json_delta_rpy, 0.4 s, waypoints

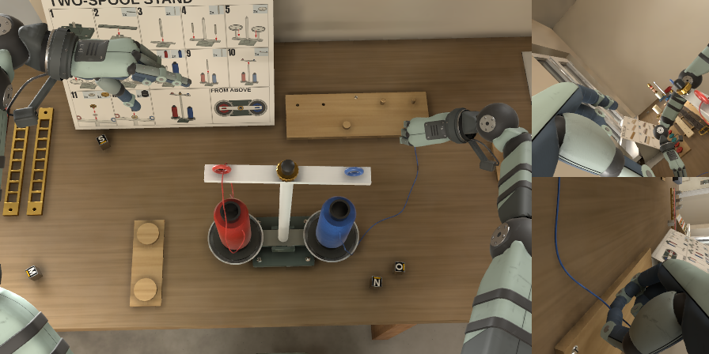R 644 -266 797, 47 8 -88, -18 98 0, 0, tips 15 33 90, 17 41 92, 5 37 57, -8 35 51. L 523 174 1211, -13 -62 -77, -1 78 -63, 61, tips 13 11 103, 12 -89 104, 5 -37 62, -8 -34 55. Base. Camera 136 28 1935, 35 1 -94, -1 -100 -1

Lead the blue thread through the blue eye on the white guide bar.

{"right": {"position": {"x": -3.9, "y": -0.2, "z": 7.5}, "rotation": {"roll": 0.1, "pitch": 0.2, "yaw": 0.1}, "thumb": {"thumb_x": 0.3, "thumb_y": 1.3, "thumb_z": -0.2}, "index": {"index_x": -0.1, "index_y": -3.2, "index_z": -2.2}, "middle": {"middle_x": 0.0, "middle_y": -0.4, "middle_z": 0.7}, "ring": {"ring_x": 0.0, "ring_y": -1.0, "ring_z": 1.0}}, "left": {"position": {"x": 0.9, "y": 0.3, "z": -0.6}, "rotation": {"roll": 0.0, "pitch": 0.1, "yaw": 0.0}, "thumb": {"thumb_x": 0.1, "thumb_y": 0.1, "thumb_z": 0.3}, "index": {"index_x": 0.1, "index_y": -0.2, "index_z": -0.1}, "middle": {"middle_x": 0.0, "middle_y": 0.0, "middle_z": -0.3}, "ring": {"ring_x": 0.0, "ring_y": 0.0, "ring_z": 0.1}}, "base": {"forward": -0.1, "left": -0.1, "turn_left": 0.0}}
